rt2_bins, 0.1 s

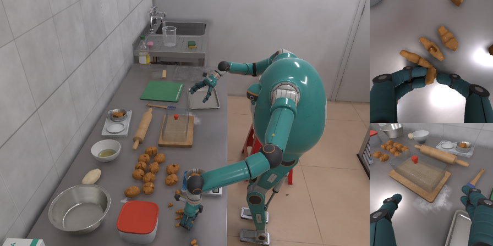R 478 -113 152, 53 58 -62, 73 -68 -1, 120, tips 0 -69 146, 12 68 147, -12 68 147. L 319 688 1, 8 -3 -100, -29 -96 1, 16, tips 0 17 129, 12 -16 130, -12 -16 130. Base. Camera 117 1502 1078, 22 -80 -56, -96 -26 -1

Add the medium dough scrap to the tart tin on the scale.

0 128 128 128 128 128 128 14 128 128 128 128 128 128 128 128 128 128 128 128 128 128 128 234 128 126 128 128 130 128 128 129 128 128 128 128
